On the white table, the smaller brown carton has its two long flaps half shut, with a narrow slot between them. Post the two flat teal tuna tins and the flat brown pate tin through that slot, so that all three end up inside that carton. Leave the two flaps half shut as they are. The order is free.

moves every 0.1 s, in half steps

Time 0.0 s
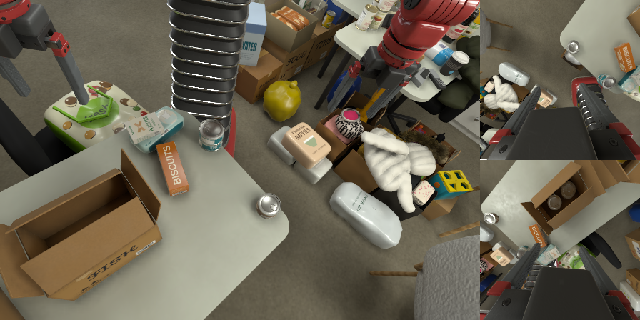C559 R436595319500600500400500504080e430529369 L576605339500600500400500504080e575532389

R499498504500500500484 L499498504
R516518497496496501500
R545548483489490503500
R575574476482484503500
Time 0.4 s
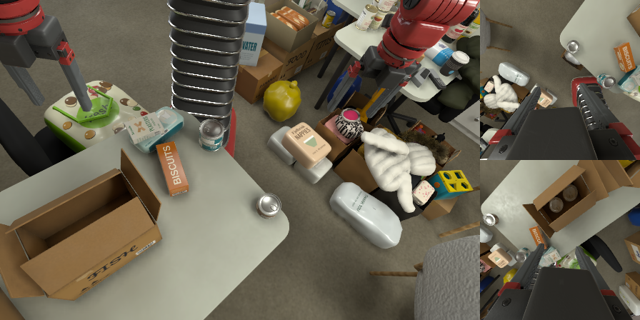C559 R440600317499600497400499501064e432532369 L576605340500600500400500504080e575532389

R593584473478482503500
R601582480474480502500
R604576490473480500500
R590562502477482499500
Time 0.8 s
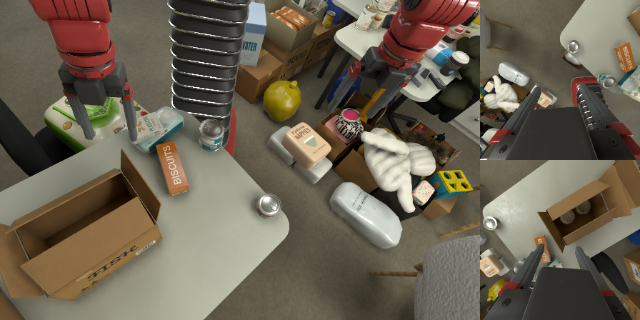C559 R457615314499599483401497489064e441544372 L576605339500600500400500504080e575532389

R565538506482488498500 L497496503
R541520509488492498500
R530512512492494498500
R526510511492496498500
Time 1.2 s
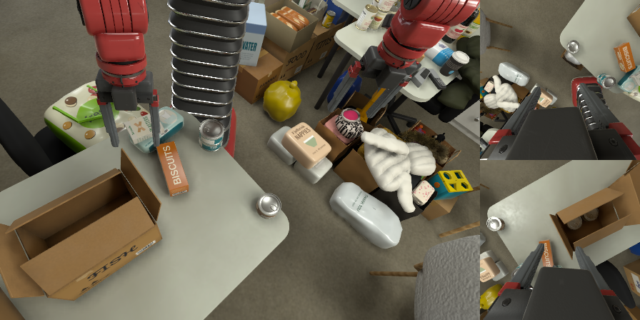C559 R465620315500597477401497484064e445548377 L576605339500600500400500504080e575532389

R528510511492496498500
R532512511492492499500e517526514 Le497498495
R532512512494492500500e530556518 Le497500495
R536502505492492499500e551582525
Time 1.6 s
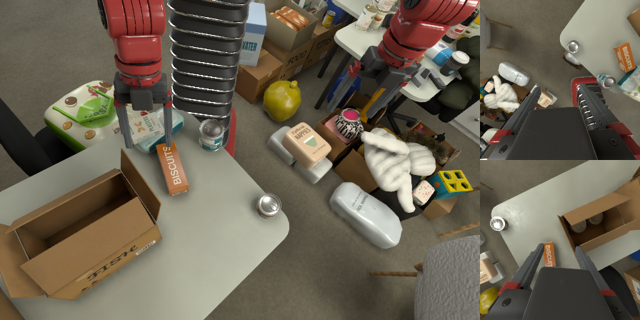C559 R471622317501596473402496481064e447552380 L576605340500600500400500504080e575532389

R529500509e572594530
R517510520e579586534
R510520528e569566533
R512518529497498501500e558546529
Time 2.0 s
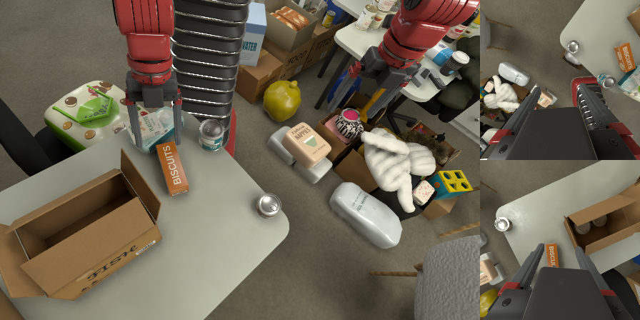C559 R475623319503596471402497479064e459566386 L576605339500600500400500504080e575532389

R517510525e552532527
R520506523496496501500e548526526
R520506521496496501500e544522521
R524506523496496501500e546522527
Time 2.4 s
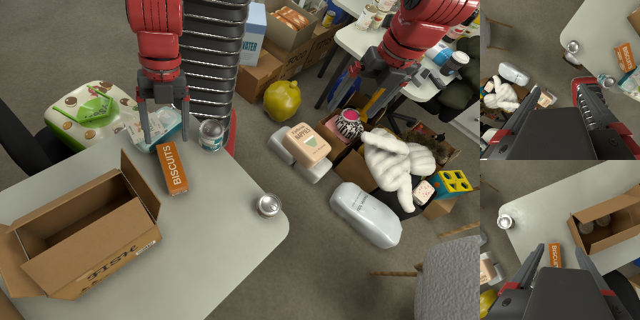C559 R479624323504595468403497477064e468571391 L576605339500600500400500504080e575532389

R539506542494492500500e573528547
R554506566492490499500e602534575
R566506593492486499500e618538597
R567504610492486499500e611540604 Le499500496
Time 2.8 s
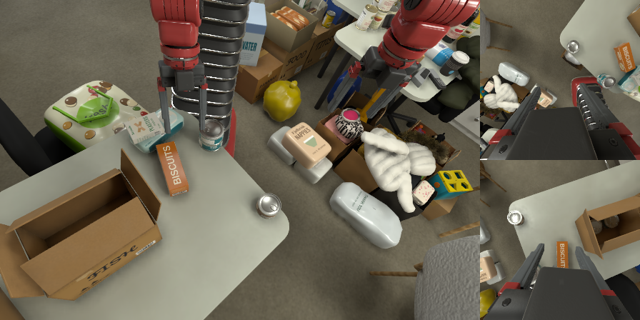C559 R488625334508593464404497471064e483576403 L576605339500600501400500504080e575532389

R565498618494486500500 L499496504
R562492621496484501500e581516608 Le499498496
R555488621498484499500
R550486624499484497500
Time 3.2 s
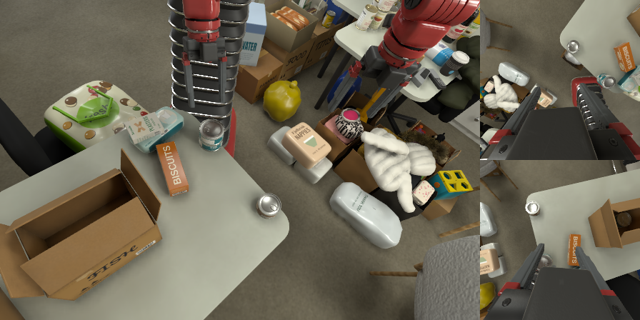C559 R498624354513591462408498462064e498580423 L576604339500600501400500504080e575532389

R547486620501484496500
R543484615501484496500
R531486586503488497500
R517492550
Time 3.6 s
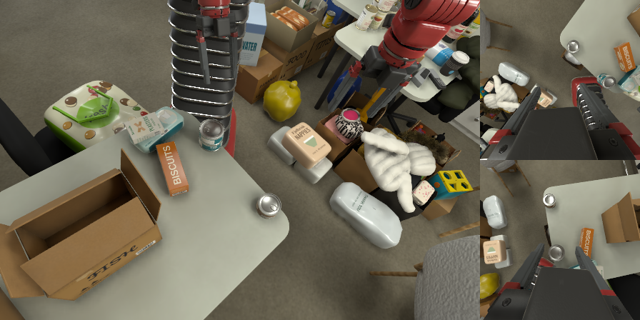C559 R505622372519591463411500454064e505579440 L576604340500600500400500504080e575532389

R505494516502498501500 L496498501
hold
hold
hold
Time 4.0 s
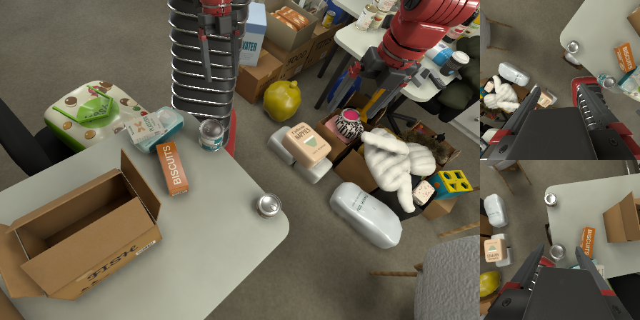C559 R505622373519591464411500454064e505578441 L576605339500600500400500504080e575532389

hold
L499496504
R496496505
R496496505
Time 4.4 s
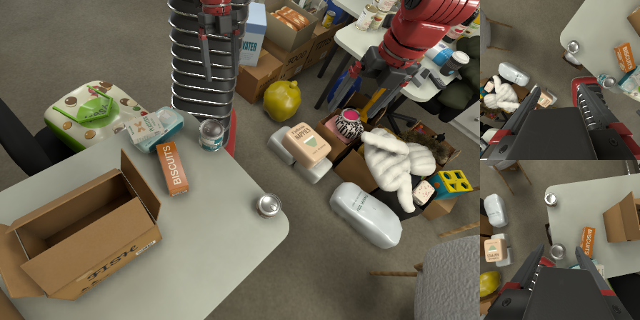C559 R505622373519591464411500454064e505578441 L576605339500600500400500504080e575532389

hold
hold
hold
R499502504e502500501 L499502504e501506498
R499512504e502510501 L497514503e499516497
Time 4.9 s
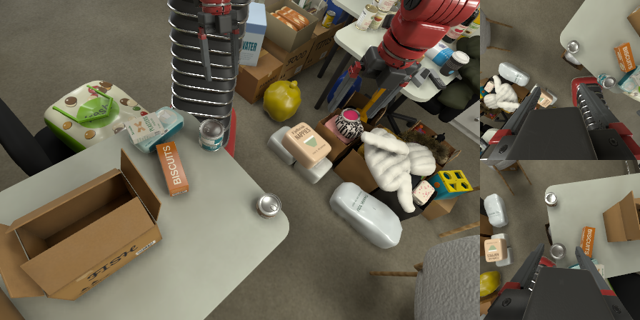C559 R505622374519591464411500454064e506578441 L576605339500600500400500504080e575532389

R497526501e500526500 L497526503e499530497
R497540501e499542497 L497540503e499542497
R497552501e498552499 L499550502e499550497
R497562501e497560503 L499562502e499558497
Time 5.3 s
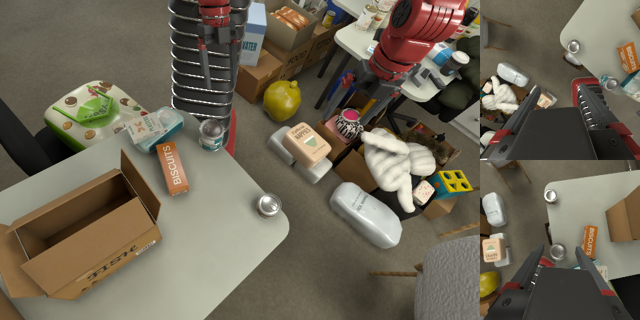C559 R505630374519591464411500454064e506584442 L576613339500600500400500504080e575538389

R497562501e497562501 L499562504e499560497
R497558501e498560499 L497558503e499560497
R499552502e499558497 L497552503e499558497
R499552502e501556498 L497550503e499556497
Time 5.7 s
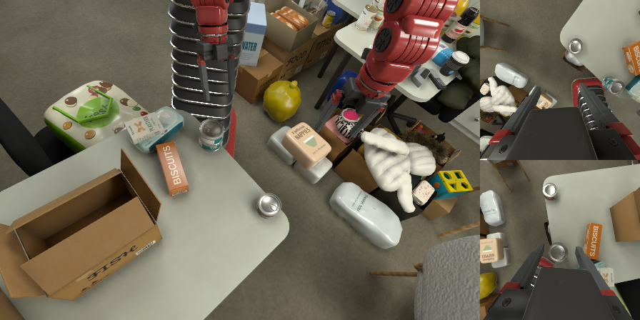C559 R505641374519591464411500454064e505595442 L576623339500600500400500504080e575549389

R499554502e498556499 L497554503e499556497
R497552503e498554499 L499552504e499554497
R497550503e498554499 L499552502e499554497
R497550503e501554498 L499550502e499554497
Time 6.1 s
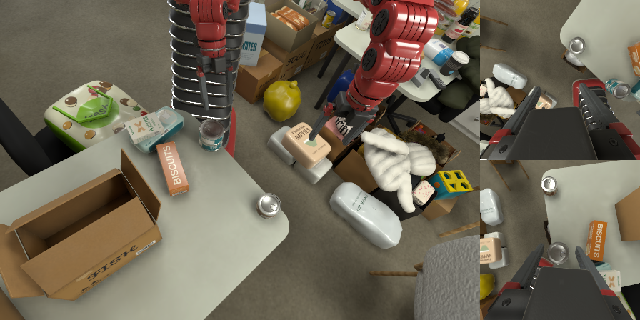C559 R505650374519591464411500454064e505604442 L576633339500600500400500504080e575558389

R499552502e499556497 L497552501e499556497
R499552502e499554497 L497550503e499554497
R497548501e499552497 L497548503e499552497
R497550501e499552497 L499548504e499552497
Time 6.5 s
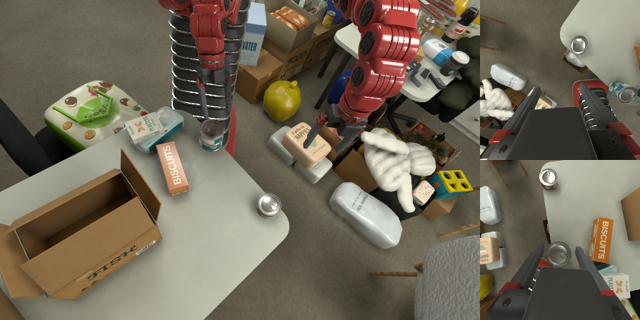C559 R505660374519591464411500454064e505614442 L576642340500600500400500504080e575567389

R497550501e501554498 L499550502e499554497
R499552502e501556498 L499550502e499556497
R499548502e501554496 L497546501e499554497
R499538502e502546494 L497538503e501548498
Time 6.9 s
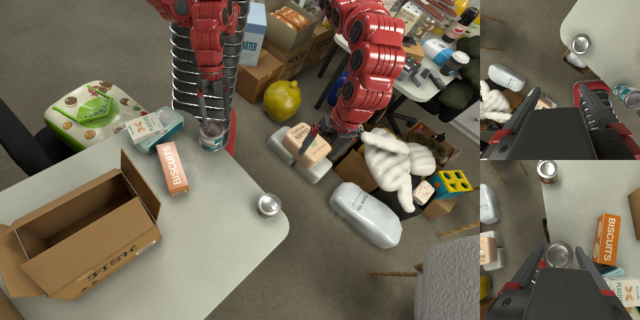C559 R505669374519591464411500454064e505623442 L576651340500600500400500504080e575577389

R497526501e501534496 L497526503e501534498
hold
hold
hold
hold
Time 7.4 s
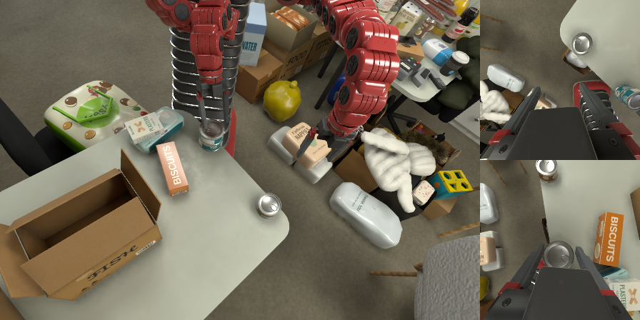C559 R505671374519591464411500454064e506627441 L576654340500600500400500504080e575581389

R503530490
R509558478e482540492
R512578468e475558488
R514576471e473562485
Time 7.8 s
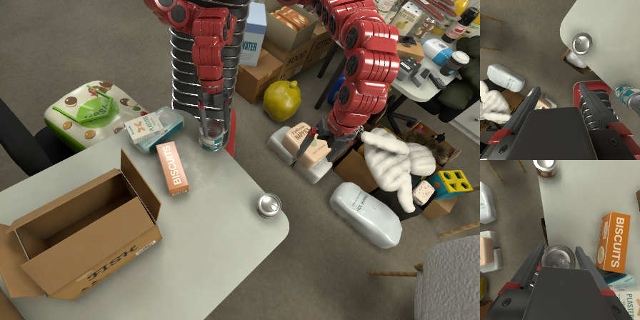C559 R507679370518592464411500454064e503632440 L576654340500600500400500504080e575581389

R511566480e477554493
R505552491e483538501
R498534508 L499498502
R491518516
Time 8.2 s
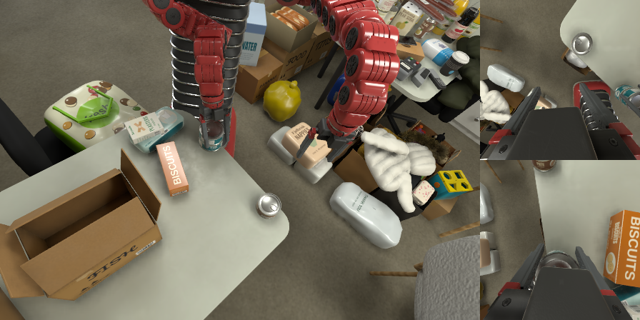C559 R508689368519592464411500454064e500640439 L576654340500600500400500504080e575581389

R488504523
R488500523
R487498521
R487498519
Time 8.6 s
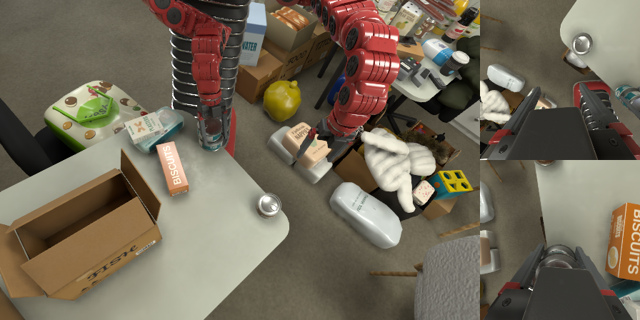C559 R506690371519591464411500453064e500641443 L576654339500600500400500504080e575581389

R491498514
hold
hold
hold
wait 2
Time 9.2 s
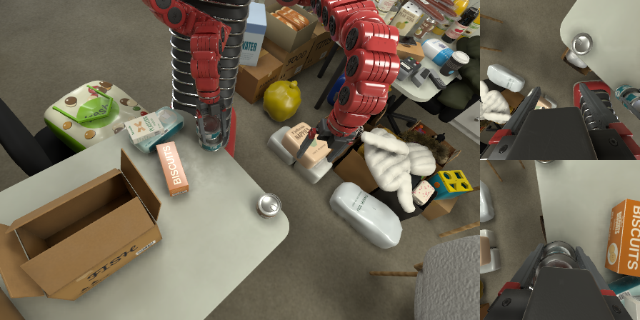C559 R505690373519591464411500454064e500641444 L576654340500600500400500504080e575581389

R497500501
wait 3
R497476501
R496450505e516462497
R493422517e525442500
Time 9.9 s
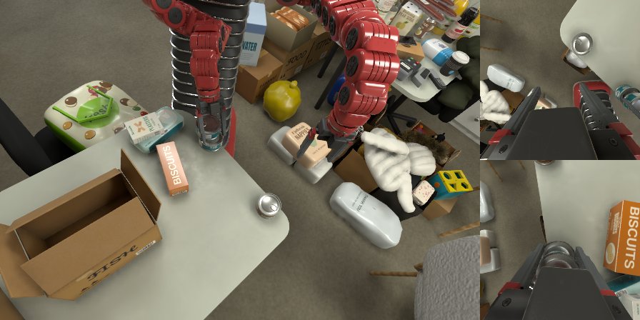C559 R505687373519591464411500454064e500639444 L576654339500600500400500504080e575581389

R489410528497500501500e534422513
R496410526488498511500e538438531
R510416514479494520500e541454549
R523434499471494531500e538486557
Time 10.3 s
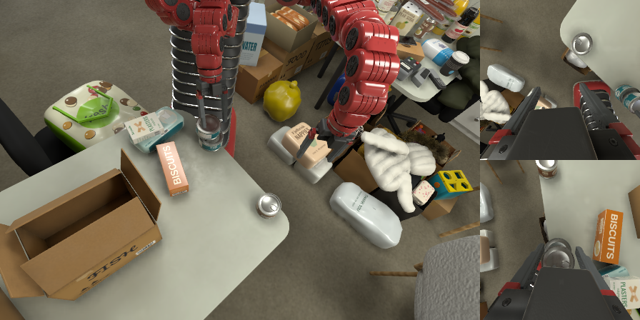C559 R505672376515590459412493453064e507628449 L576654340500600500400500504080e575581389

R532448487466492533500e533508555
R533462481464492533500e524526550
R535470478464492533500e517538544
R537478478465492531500
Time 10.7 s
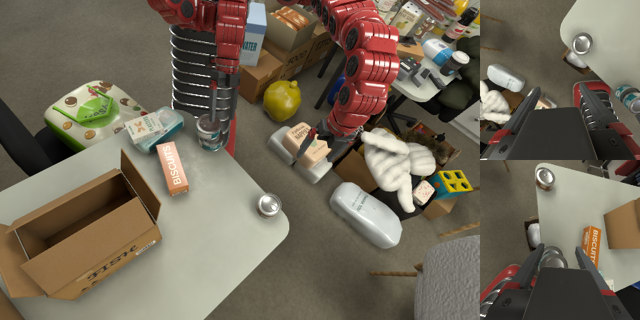C559 R510665373500582442418467453064e511631457 L576654340500600500400500504080e575581389

R540484475463490530500
R537490476463490530500
R539494477461488529500
R537500478461488529500
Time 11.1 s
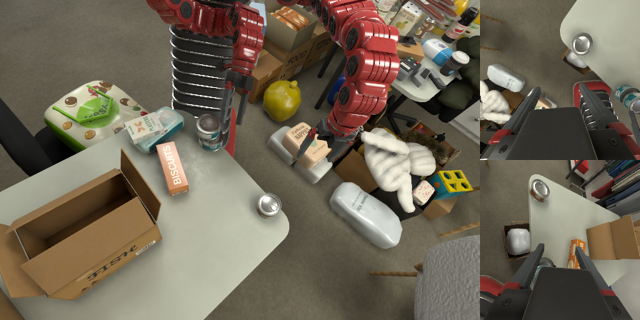C559 R517663369489566426429442459064e511640462 L576654340500600500400500504080e575581389

R537506478462488527500
R534510480462486526500
R533514483462484526500
R529518488462482526500
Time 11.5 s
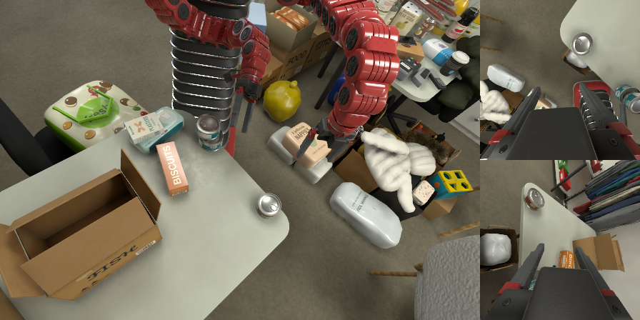C559 R523664365486546412443424469064e508653463 L576654339500600500400500504080e575581389

R523524495462480526500
R518526502465478524500
R511528510465476522500
R508534521465474522500
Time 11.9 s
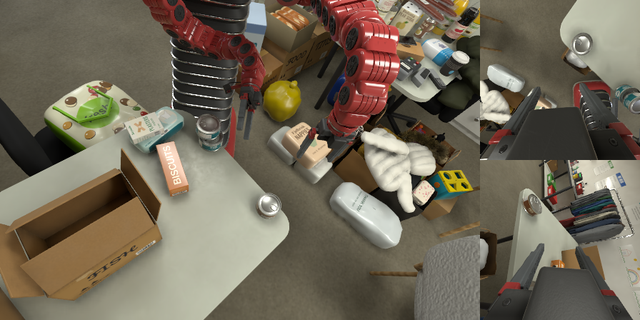C559 R527669364491524403459411481064e500666465 L576654339500600500400500504080e575581389

R502538532465472522500
R495538547467470523500
R485540560472468522500
R470544579474468523500
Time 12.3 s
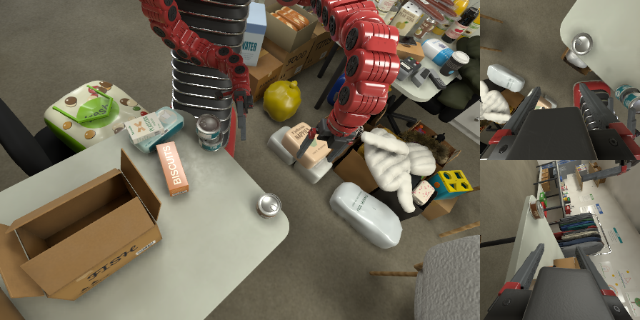C559 R527676371506505400474404494064e483679469 L576654339500600500400500504080e575581389

R457548593478468522500
R439548602482472522500e352532553
R424544599489478522500e358516555
R403534586493488521500
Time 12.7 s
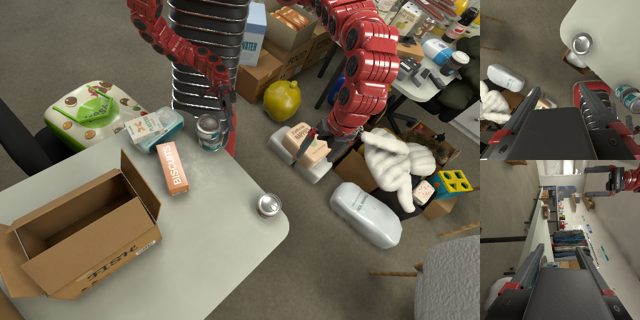C559 R518684388524497403488401500064e457685478 L576654340500600500400500504080e575581389

R391524570496498518500
R391516551499506516500
R406506530502510513500
R444502499
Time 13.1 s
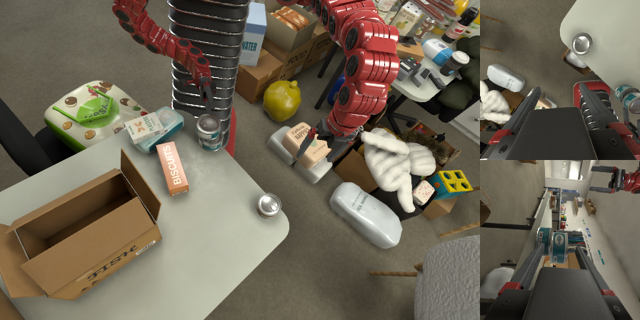C559 R500688398525499403498400500064e438682485 L576654340500600500400500504080e575581389

R478500470
R502498454
R505498458
R502498473
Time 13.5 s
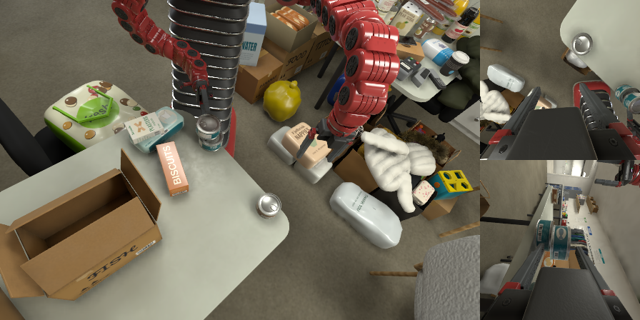C559 R498688392523500403500400500064e439683483 L576654339500600500400500504080e575581389

hold
hold
R499498502
hold
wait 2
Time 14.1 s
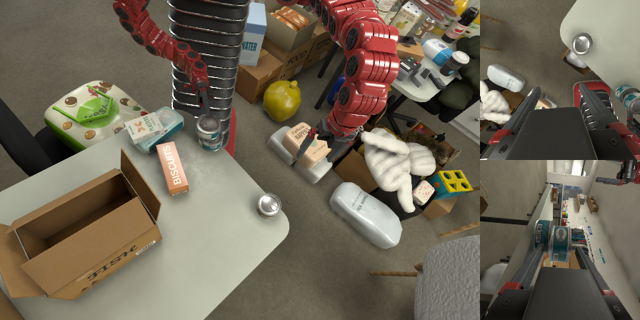C559 R498688390522500402500400500064e440683482 L576654340500600500400500504080e575581389

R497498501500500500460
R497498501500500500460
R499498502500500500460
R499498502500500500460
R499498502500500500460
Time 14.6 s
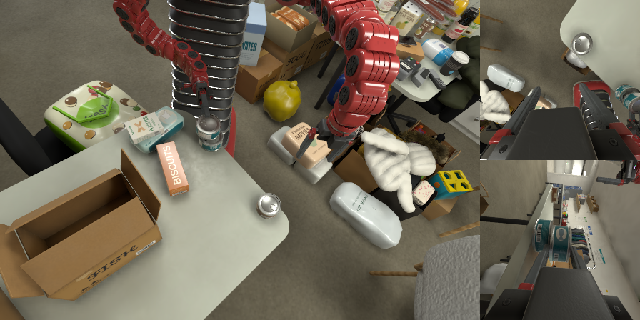C559 R498688390522500402500400500040e440683482 L576654340500600500400500504080e575581389

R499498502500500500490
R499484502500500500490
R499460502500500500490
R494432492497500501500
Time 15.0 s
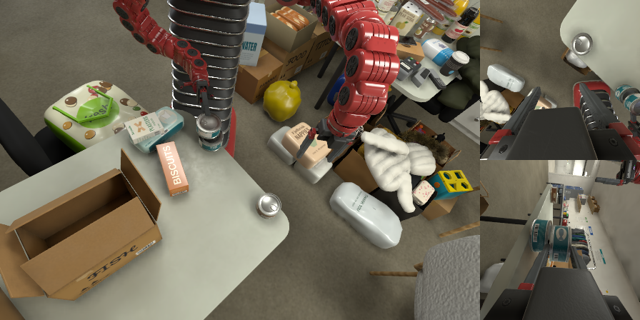C559 R498685390522502403500400499040e441682483 L576654339500600500400500504080e575581389

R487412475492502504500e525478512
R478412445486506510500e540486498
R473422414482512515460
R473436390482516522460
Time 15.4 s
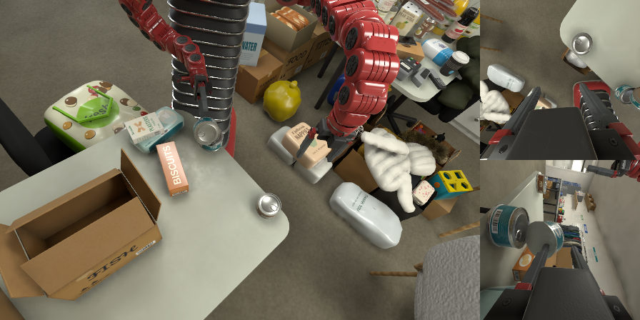C559 R495671379517496402507400505045e448679484 L576654340500600500400500504080e575582389

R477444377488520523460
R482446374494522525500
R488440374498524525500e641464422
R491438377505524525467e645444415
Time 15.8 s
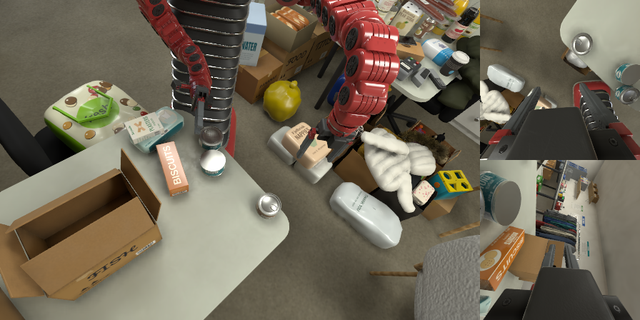C559 R492661357504494400522403507012e467678472 L576654339500600500400500504080e575582389

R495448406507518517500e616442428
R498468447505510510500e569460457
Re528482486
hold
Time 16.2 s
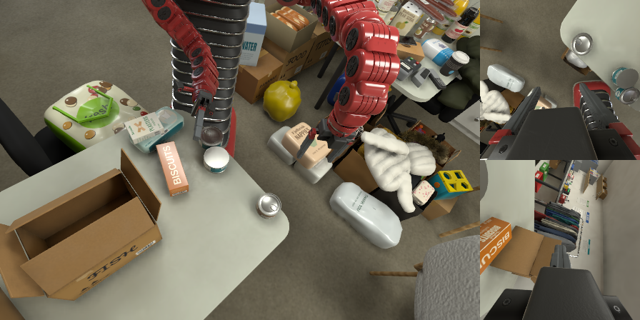C559 R492656348497496400529404503000e482671463 L576654339500600500400500504080e575581389

hold
hold
R541512517496490494540
R582524533491482489540
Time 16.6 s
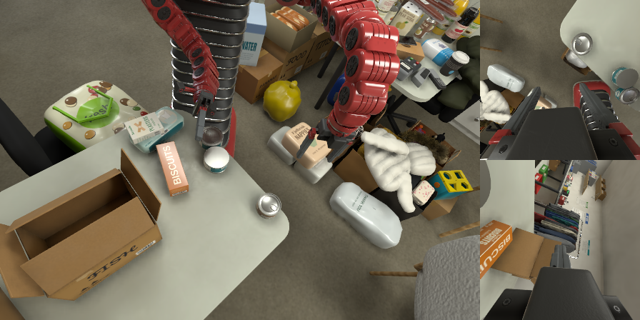C559 R496657349500495400527404505000e481671463 L576654339500600500400500504080e575581389

R609538552488476486540
R606542562487474483540
R598550574488472484540
R585552582491472482532
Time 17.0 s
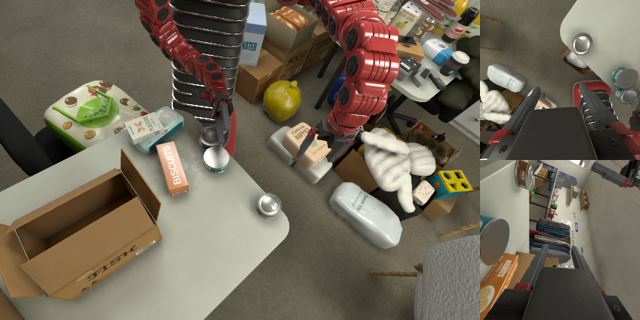C559 R514665360515487402516403516054e470681462 L576654339500600500400500504080e575581389

R565558592497474482500
R543564600501478484500
R519570603505484485500
R499576601509488486500
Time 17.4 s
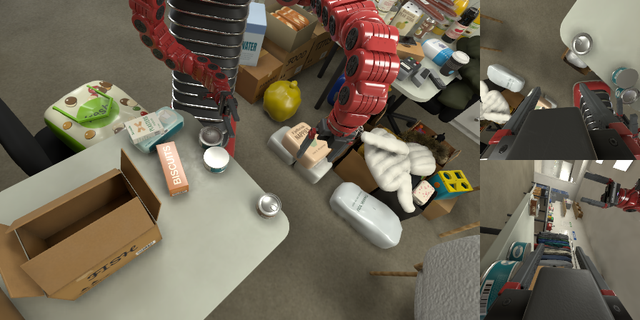C559 R521677377526485405505402517064e461686467 L576654340500600500400500504080e575581389

R468580591512494489500
R444582581515498492500e437508557
R431578570516506495500
R431576557520510498500
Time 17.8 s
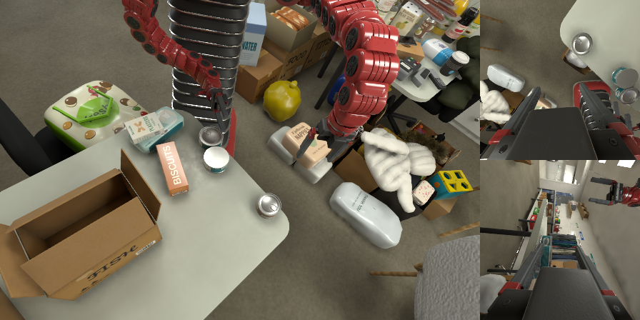C559 R512691391527492404500400508064e450688476 L576654340500600500400500504080e575582389

R451558526518510497500
R475534494513510498500
R494514467
R504504455
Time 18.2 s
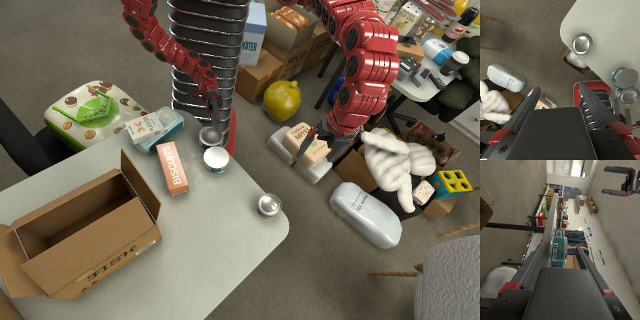C559 R508698389522499402500400501064e449688479 L576654340500600500400500504080e575582389

R506498456502502501500
R505498464
R502498480
R501498492
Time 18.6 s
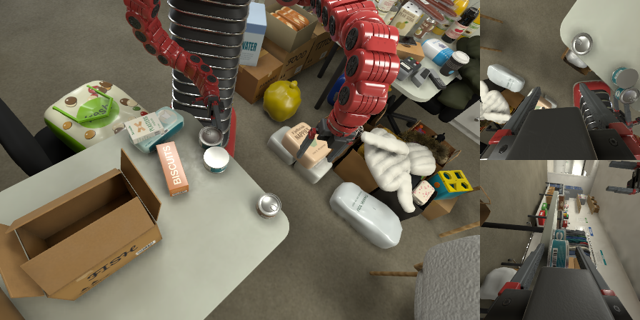C559 R510698383522500402500400500064e452688475 L576654340500600500400500504080e575582389

hold
hold
R497498501500500500460
R497498501500500500460
R497498501500500500460
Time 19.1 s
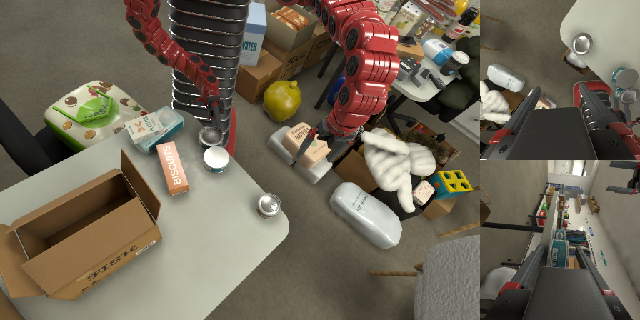C559 R509698383522500402500400500063e452688475 L576654340500600500400500504080e575582389

hold
R499498502500500500460
R499498502500500500490
R499494502500500500490
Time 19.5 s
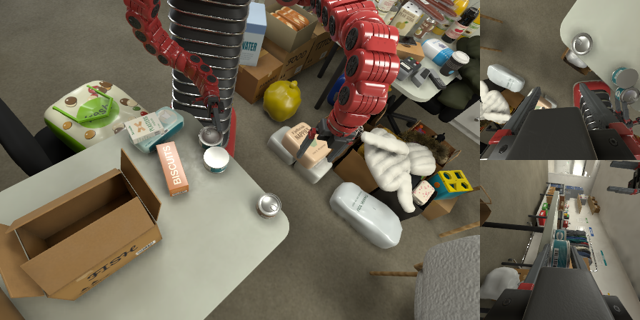C559 R509698383522500402500400500040e452688475 L576654339500600500400500504080e575582389

R497472501500500500490
R498446499499500497500
R495418490496502494500
R490402478490504491500
